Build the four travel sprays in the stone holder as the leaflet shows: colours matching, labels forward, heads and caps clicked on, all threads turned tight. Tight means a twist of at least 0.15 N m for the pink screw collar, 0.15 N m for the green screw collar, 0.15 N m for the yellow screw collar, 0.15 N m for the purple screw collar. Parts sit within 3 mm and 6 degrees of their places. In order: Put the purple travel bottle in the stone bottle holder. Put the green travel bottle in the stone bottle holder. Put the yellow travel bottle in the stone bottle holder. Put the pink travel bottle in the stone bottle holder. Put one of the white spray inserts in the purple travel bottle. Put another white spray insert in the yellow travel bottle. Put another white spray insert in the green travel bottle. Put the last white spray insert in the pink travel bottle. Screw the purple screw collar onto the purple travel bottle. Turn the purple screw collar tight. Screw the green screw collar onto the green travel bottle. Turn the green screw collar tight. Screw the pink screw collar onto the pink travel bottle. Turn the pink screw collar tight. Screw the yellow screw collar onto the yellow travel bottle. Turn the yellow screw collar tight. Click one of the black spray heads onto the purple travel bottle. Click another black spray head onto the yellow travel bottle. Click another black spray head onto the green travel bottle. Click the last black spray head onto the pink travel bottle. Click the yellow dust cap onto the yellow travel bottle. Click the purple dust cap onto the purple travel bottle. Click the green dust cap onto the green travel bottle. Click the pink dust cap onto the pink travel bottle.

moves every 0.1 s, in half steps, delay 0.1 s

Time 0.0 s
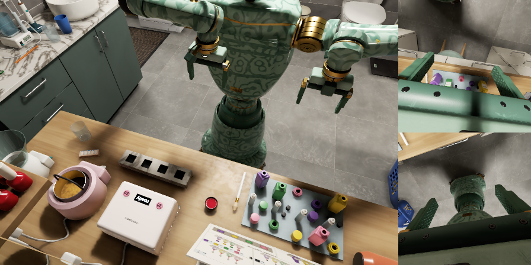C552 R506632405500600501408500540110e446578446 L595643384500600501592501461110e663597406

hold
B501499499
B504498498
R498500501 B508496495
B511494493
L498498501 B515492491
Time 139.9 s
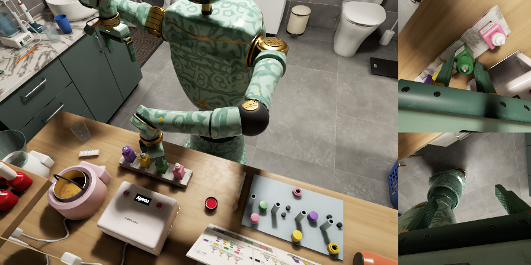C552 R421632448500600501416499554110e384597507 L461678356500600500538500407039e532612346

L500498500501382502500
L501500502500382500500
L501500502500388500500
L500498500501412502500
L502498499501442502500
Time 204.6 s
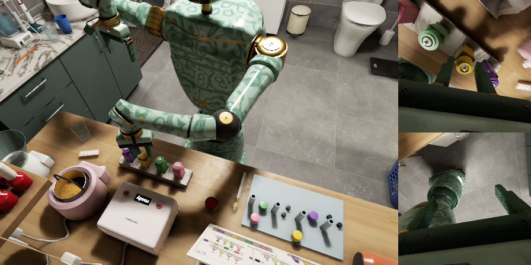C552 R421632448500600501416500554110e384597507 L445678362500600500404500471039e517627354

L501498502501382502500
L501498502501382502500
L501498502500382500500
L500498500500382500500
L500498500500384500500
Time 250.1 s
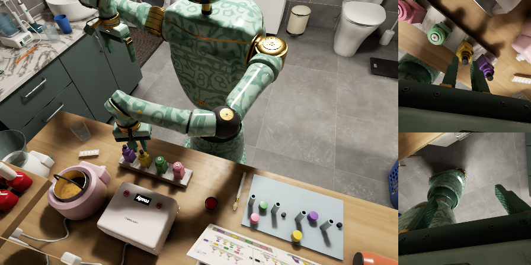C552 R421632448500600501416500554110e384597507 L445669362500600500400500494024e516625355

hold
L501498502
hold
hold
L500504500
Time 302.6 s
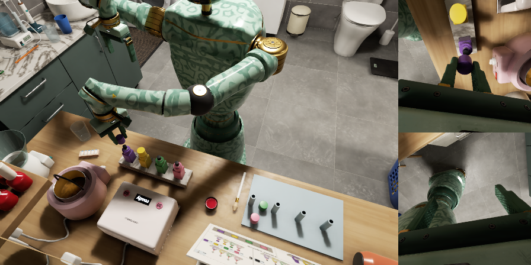C552 R421632448500600501416500554110e384597507 L426664369500600500430500428027e498617369

L508526493
L507526495
L505520496
L504516499
L502512499
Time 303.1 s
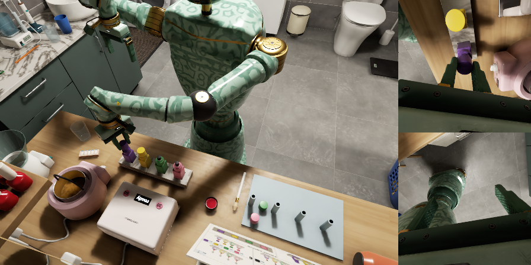C552 R421632448500600501416500554110e384597507 L428671368500600500430500429027e500622367

L500508500
L500504500
hold
L503502501
L503504501
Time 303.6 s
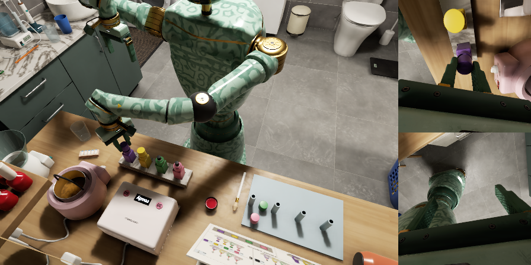C552 R421632448500600501416500554110e384597507 L428673368500600500430500428027e500623367

hold
L500500500
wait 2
L500506500
L500510500
L503514501
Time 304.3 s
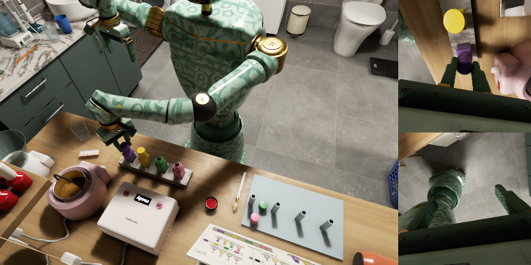C552 R421632448500600501416500554110e384597507 L428673368500600500430500428027e500623368

L500516500
hold
hold
L502508499
L502500499
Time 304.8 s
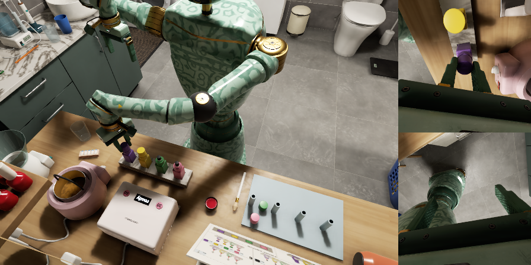C552 R422632448500600501416500554110e384597507 L428673368500600500430500428027e500624368

L502494499
L500490500
L501490502
hold
hold
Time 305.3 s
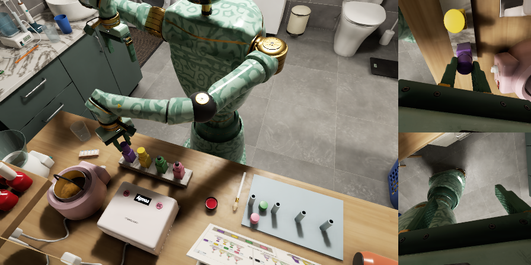C552 R421632448500600501416500554110e384597507 L428672368500600500430500428027e500623367

hold
L500504500
L500508500500500500510
hold
L503500501
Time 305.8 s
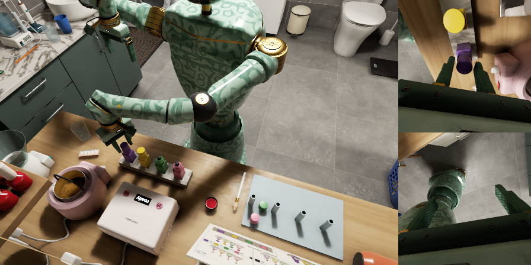C552 R421632448500600501416500554110e384597507 L428673368500600500430500428037e500623368

L503482501
L502466499
L500464500
L504472499
L521484492
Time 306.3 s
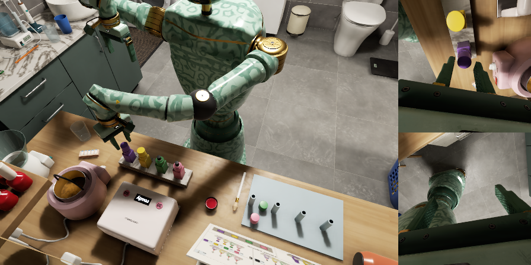C552 R421632448500600501416500554110e384597507 L428667368500600500430500428037e500620367

L541494485
L569498473
L593500462500500500500
L610500456
L620500454
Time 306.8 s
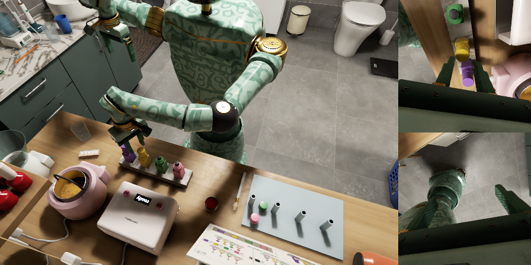C552 R421632448500600501416500554110e384597507 L448666360499600499430499428037e520621352

L625500452e616510449
L625500450
L625500450
L625498452
L625500452
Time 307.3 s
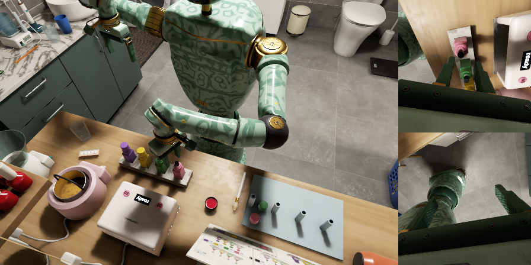C552 R421632448500600501416500554110e384597507 L481666346499600500430499428037e553622342

L625500450
L625500450
L627500452e615508524
L627500452
L626500450
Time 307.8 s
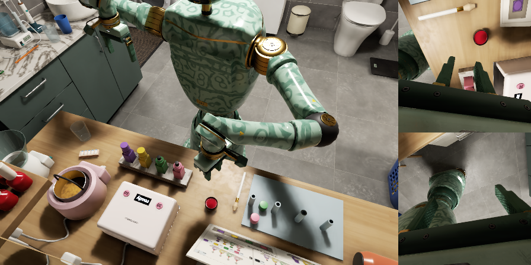C552 R421632448500600501416500554110e384597507 L514666333499600500430499428037e585624346

L625502450
L623508453
L610528458
L593548464
L565550474
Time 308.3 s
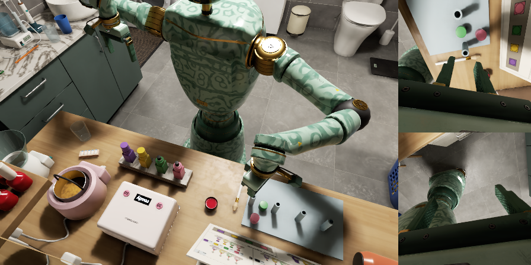C552 R422632448500600501416500554110e384597507 L542670322499600500430500429037e604623356

L539538486
L519520495
hold
L500498500
hold
hold
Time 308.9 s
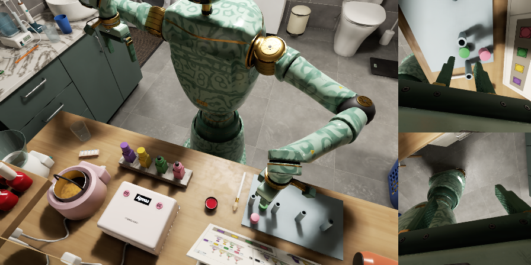C552 R421632448500600501416500554110e384597507 L550677319500600500430500428037e609624361

hold
L501508502
L499520504
L499540504
L501554502
L500560500
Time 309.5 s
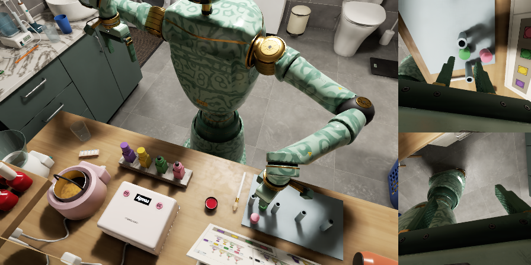C552 R421632448500600501416500554110e384597507 L549684320500600500430500428037e609626361

L500558500
L502544499
L501526502
L501512502
hold
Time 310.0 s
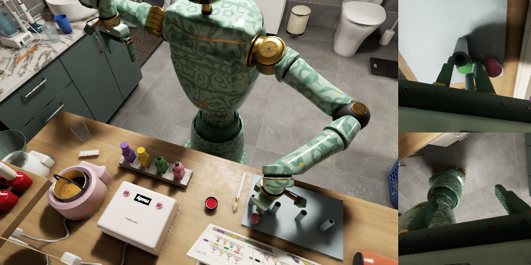C552 R421632448500600501416500554110e384597507 L549695320500600500430500429037e608629361

hold
L500498500500500500463
hold
hold
hold
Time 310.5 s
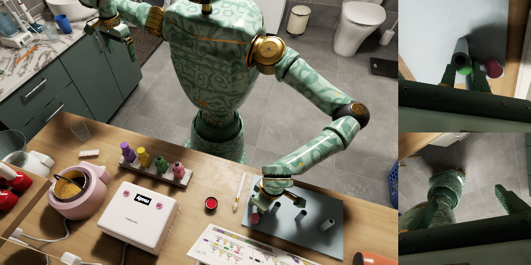C552 R421632448500600501416500554110e384597507 L549695319500600500430500428027e608629361

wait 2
L501482502
L501460502
L500430500
L496408501
L484396508
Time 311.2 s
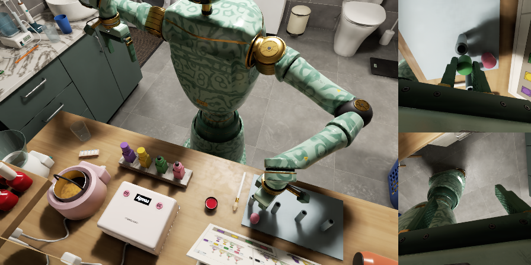C552 R421632448500600501416499554110e384597507 L549682319499600499430499428027e609625361

L467400514
L441422524
L415448535
L394474543
L386490548
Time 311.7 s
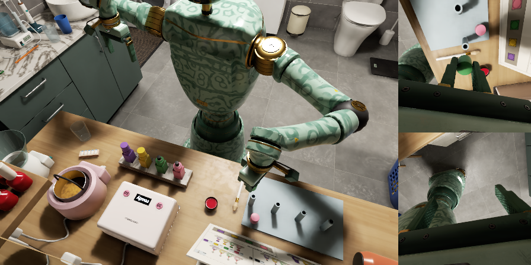C552 R421632448500600501416499554110e384597507 L531664327500600500430500428027e597623352

L382498549
L380498550
L380498550
L380498550
L380500550
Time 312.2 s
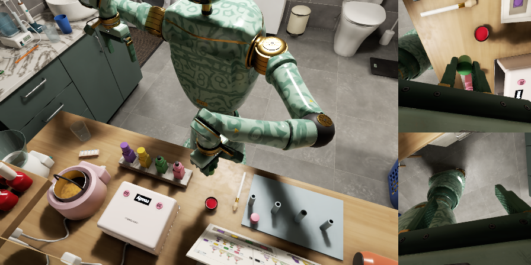C552 R421632448500600501416499554110e384597507 L499664340501600500430501428027e570622342

L380500550
L382500549
L384500549
L397498544
L414498538
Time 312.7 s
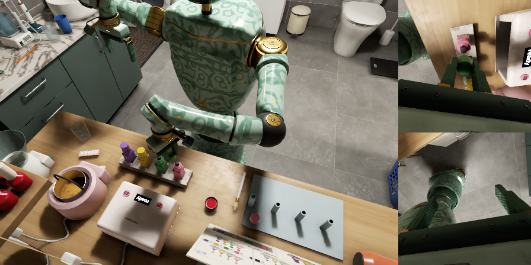C552 R421632448500600501416499554110e384597507 L468664353501600500430501429027e539620344

L439500526
L465500515
L485498505
L496498501
hold
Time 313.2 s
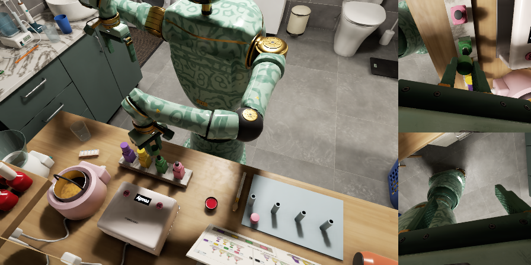C552 R421632448500600501416499554110e384597507 L459664357500600500430500429027e530619347

L500500500
L502502499
L505510496e504518499
L508520493e506522498
L509528495e510524498
L507528495
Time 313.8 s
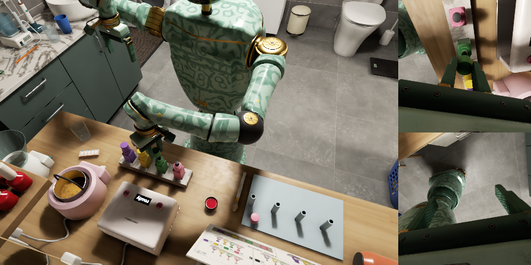C552 R421632448500600501416500554110e384597507 L460668356500600500430500429027e531623347

L506522498
L504516499
L504512499
L502508499
L500504500
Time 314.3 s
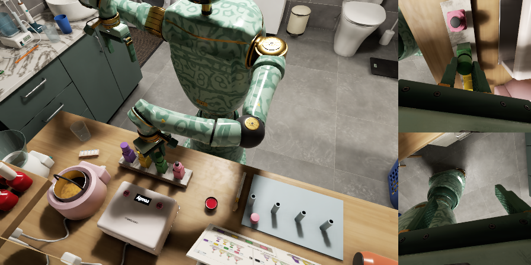C552 R421632448500600501416500554110e384597507 L461672355500600500430500429027e532627347

L501502502
L501504502
L500504500
L500502500
hold
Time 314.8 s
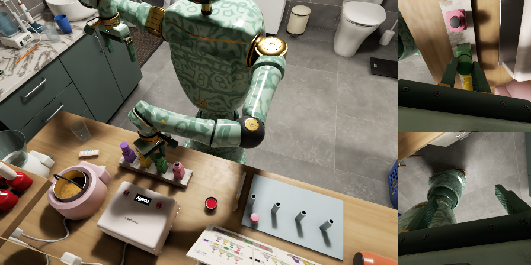C552 R421632448500600501416500554110e384597507 L461673355500600500430500429027e532627347

hold
hold
L501506502
L501512502
L500514500
L500516500
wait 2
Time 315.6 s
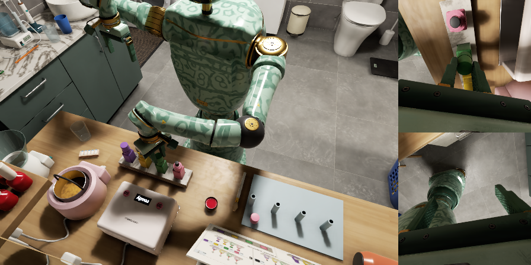C552 R422632448500600501416500554110e384597507 L461674356500600500430500428027e532628347

L502508499
L500502500
L500496500
L501490502
hold
hold
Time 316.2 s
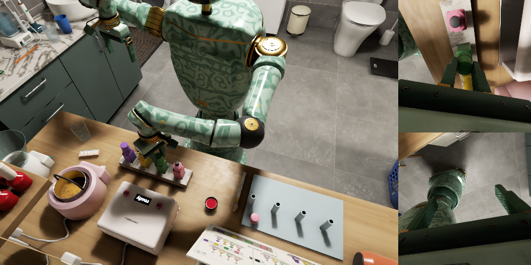C552 R421632448500600501416500554110e384597507 L461673356500600500430500429027e532627347

L500498500
hold
hold
L501504502
L501508502500500500510
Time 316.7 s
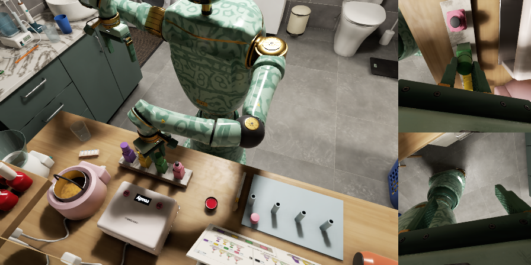C552 R421632448500600501416500554110e384597507 L461672355500600500430500429027e532627347

L500506500
hold
hold
L503498501
L503484501
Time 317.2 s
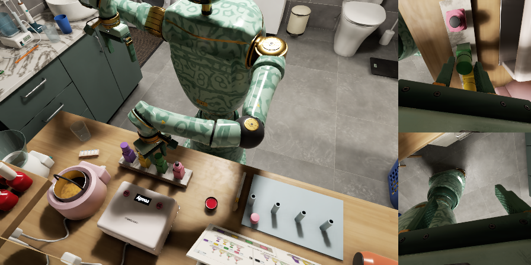C552 R421632448500600501416500554110e384597507 L461674355500600500430500429037e532627347

L500468500
L500464500
L503470501
L514482493
L528494483
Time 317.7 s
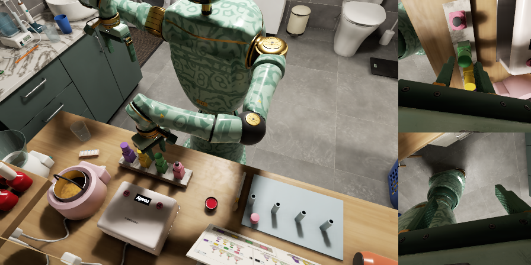C552 R421632448500600501416500554110e384597507 L462666355500600500430500428037e533622346

L551498471
L571498461
L590500450e590512484
L602500442e600514489
L608500440
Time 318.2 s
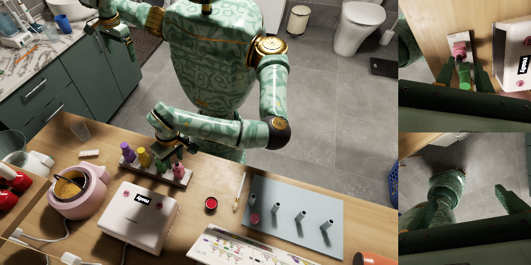C552 R421632448500600501416500554110e384597507 L482666343500600500430500429037e553624342

L610500439
L610500439
L608500440
L608500440
L608500440
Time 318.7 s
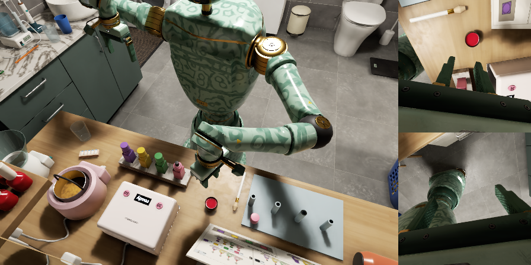C552 R421632448500600501416500554110e384597507 L508666328500600500430500429037e575625344

L608502440
L606510440
L592530449
L576548457
L553546470
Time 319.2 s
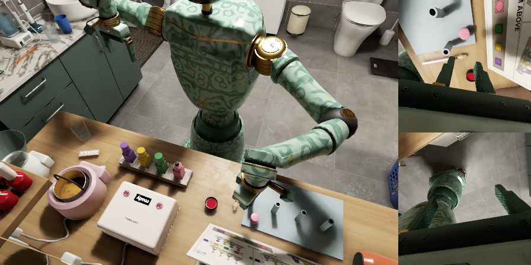C552 R421632448500600501416500554110e384597507 L537672312500600500430500429037e596627352

L532534482
L514518493
hold
hold
hold
hold
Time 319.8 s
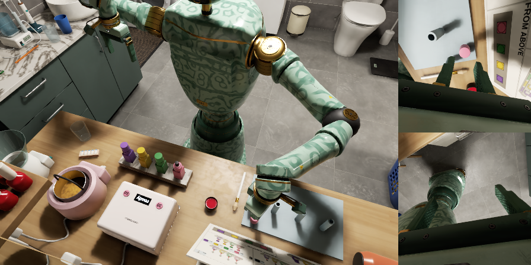C552 R421632448500600501416500554110e384597507 L541677309500600500430500429037e598628353

hold
L499498503
hold
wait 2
L500508500
L500520500
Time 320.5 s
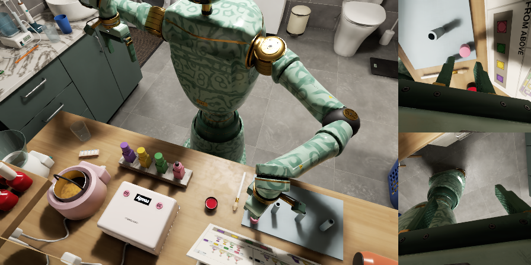C552 R421632448500600501416500554110e384597507 L541678309500600500430500429037e598628353

L500540500
L500554500
L500560500
L501558502
L501544502
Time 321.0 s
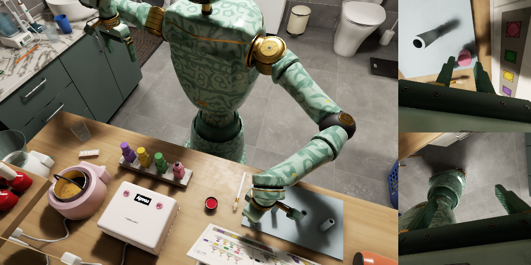C552 R421632448500600501416500554110e384597507 L541692309500600500430500429037e597634354

L502526499
L500512500
hold
hold
L501498502500500500463
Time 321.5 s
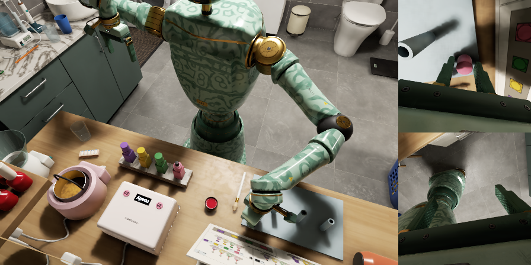C552 R421632448500600501416500554110e384597507 L541696309500600500430500428037e597635354

hold
hold
hold
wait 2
L500480500
L500456500
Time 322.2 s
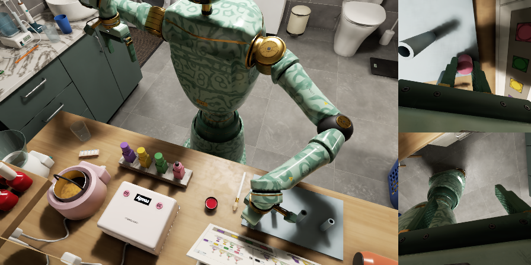C552 R421632448500600501416499554110e384597507 L541694309500600500430500429027e597635354

L499426503
L494404506
L474394516
L451400530
L425426546
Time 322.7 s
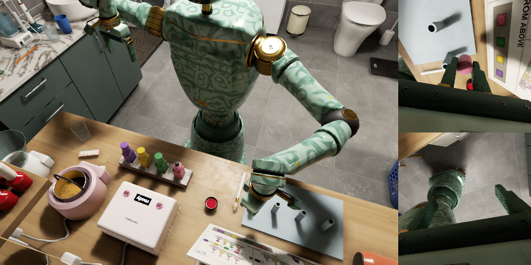C552 R422632448500600501416499554110e384597507 L537673312500600499430499428027e597628353

L405454560
L393478569
L389492570
L388498573
L388500573
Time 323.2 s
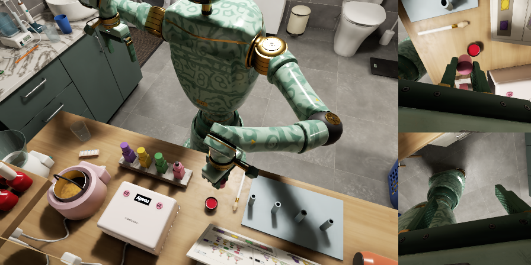C552 R421632448500600501416499554110e384597507 L510664329501600500430501428027e582623345

L388500573e403500484
L390498572e397500491
L400498564
L417498553499500503500
L443498538
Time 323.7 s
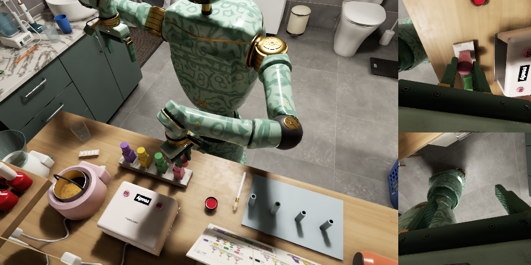C552 R421632448500600501416499554110e384597507 L480664348501600500430501428027e551622342

L466500523
L484500510
hold
L501498502
hold
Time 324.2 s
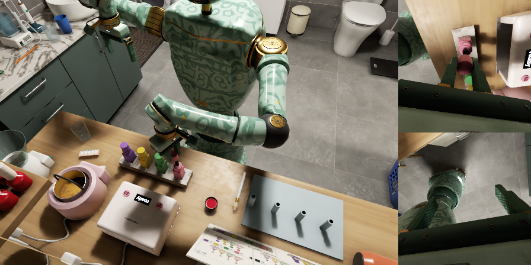C552 R421632448500600501416499554110e384597507 L476664352500600500430500428027e546621342

L502500499
L505510496
L508520493
L508526493
L507526495
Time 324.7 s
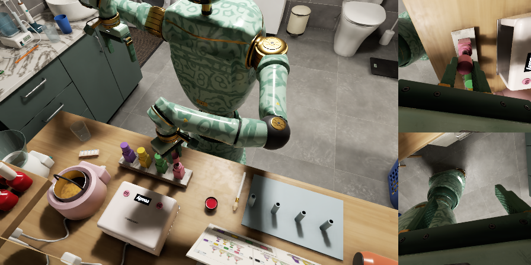C552 R421632448500600501416500554110e384597507 L477668350500600500430500429027e548624342

L505522496
L504516499
L502510499
L500508500
L500506500
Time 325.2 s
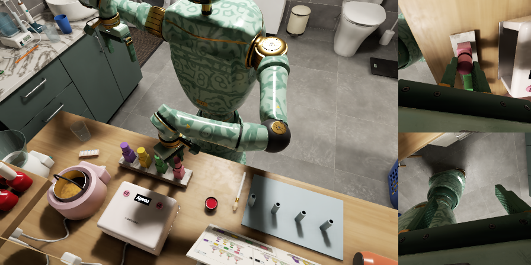C552 R421632448500600501416500554110e384597507 L477672350500600500430500428027e549627343

L501504502
L501502502
L501504502
hold
L500500500
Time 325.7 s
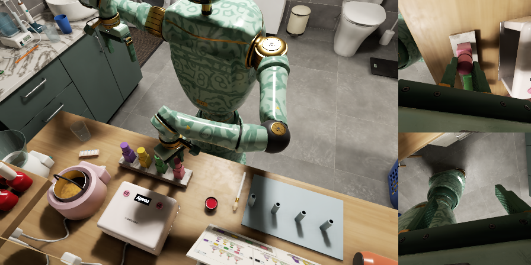C552 R421632448500600501416500554110e384597507 L477673350500600500430500428027e549628343

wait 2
L501506502
L501510502
L500514500
L502516499
hold
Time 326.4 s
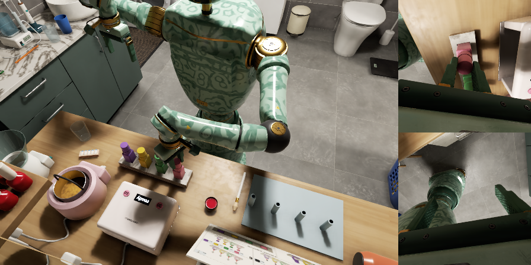C552 R422632448500600501416500554110e384597507 L477674350500600500430500428027e548628343

hold
L500508500
L500502500
L500494500
L501490502
L501490502
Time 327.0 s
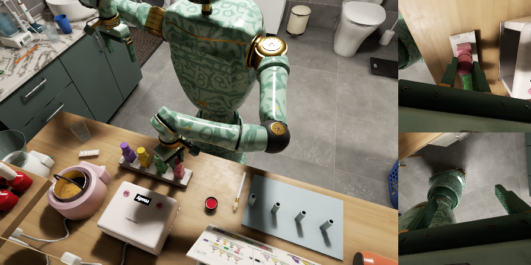C552 R421632448500600501416500554110e384597507 L477673350500600500430500428027e548627343

hold
hold
hold
L500504500
L500508500500500500510e499516503
L500508500e499514503
